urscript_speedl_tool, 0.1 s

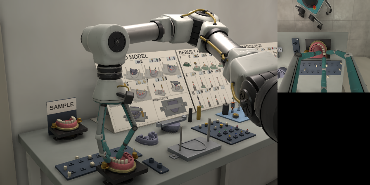R -66 348 702, 1 100 -2, -99 1 -11, 19, tips 0 -16 200, 15 9 200, -12 8 199. Base. Camera 417, 0 25 97, 100 -1 0

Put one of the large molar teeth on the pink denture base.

speedl(in_tool([0.000, 0.000, 0.000, 0.00, 0.00, 0.00]), a=5)
rq_move(223)
set_thumb([0.000, 0.000, 0.000])
set_index([-0.006, -0.005, -0.014])
set_middle([0.000, 0.000, 0.000])
set_base([0.000, 0.000, 0.00])
